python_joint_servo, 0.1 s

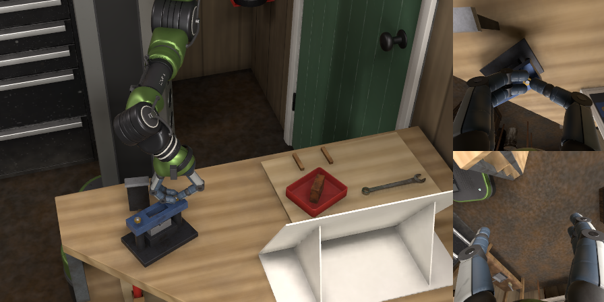R joints -2 55 20 1 -115 2, 661 -199 184, 0 0 -100, 100 0 0, 126, tips 0 -75 146, 12 74 147, -12 74 147. L joints -6 14 76 -40 -97 -81, 542 244 100, 1 0 -100, -10 100 0, 1, tips 0 10 129, 12 -8 131, -12 -8 130. Torso joints 828. Base. Camera 1667 448 1285, -74 -6 -67, -8 100 0
right.servo_j([-0.035, 0.956, 0.351, 0.025, -2.005, 0.037])
right.gripper.move(0.126)
right.move_thumb(0.000, -0.075, 0.146)
right.move_index(0.012, 0.074, 0.147)
right.move_middle(-0.012, 0.074, 0.147)
left.servo_j([-0.102, 0.236, 1.329, -0.691, -1.689, -1.408])
left.gripper.move(0.001)
left.move_thumb(0.000, 0.010, 0.129)
left.move_index(0.012, -0.008, 0.131)
left.move_middle(-0.012, -0.008, 0.130)
torso.move(0.828)
base.move(0.000, 0.000, 0.000)

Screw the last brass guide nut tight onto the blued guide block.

right.servo_j([-0.035, 0.960, 0.345, 0.025, -2.002, 0.037])
left.servo_j([-0.102, 0.168, 1.413, -0.695, -1.478, -1.685])
left.gripper.move(0.000)
left.move_thumb(0.000, -0.001, 0.122)
left.move_index(0.012, -0.002, 0.126)
left.move_middle(-0.012, -0.001, 0.127)
